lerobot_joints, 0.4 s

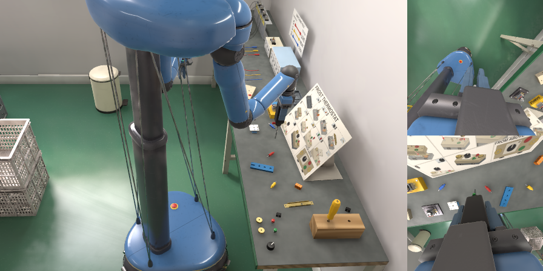R joints -8 13 98 0 -112 39, 501 -159 209, -1 -1 -100, -53 -85 1, 46. L joints 40 -8 118 0 -110 34, 309 407 185, 0 0 -100, 96 -27 0, 13. Torso joints 834. Base. Camera -608 -1015 1246, 46 59 -66, 81 -58 4
{"right_j1.pos": -7.8, "right_j2.pos": 12.9, "right_j3.pos": 98.3, "right_j4.pos": -0.3, "right_j5.pos": -111.6, "right_j6.pos": 39.4, "right_grip.pos": 49, "left_j1.pos": 39.9, "left_j2.pos": -7.8, "left_j3.pos": 118.0, "left_j4.pos": 0.0, "left_j5.pos": -110.3, "left_j6.pos": 34.1, "left_grip.pos": 14, "t1.pos": 833.9, "forward.pos": 0.0, "left.pos": 0.0, "turn_left.pos": 0.0}

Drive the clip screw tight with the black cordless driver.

{"right_j1.pos": -20.8, "right_j2.pos": 21.2, "right_j3.pos": 87.2, "right_j4.pos": -0.2, "right_j5.pos": -108.4, "right_j6.pos": 33.6, "right_grip.pos": 38, "left_j1.pos": 40.0, "left_j2.pos": -7.8, "left_j3.pos": 118.0, "left_j4.pos": 0.0, "left_j5.pos": -110.3, "left_j6.pos": 34.1, "left_grip.pos": 14, "t1.pos": 834.1, "forward.pos": 0.0, "left.pos": 0.0, "turn_left.pos": 0.0}
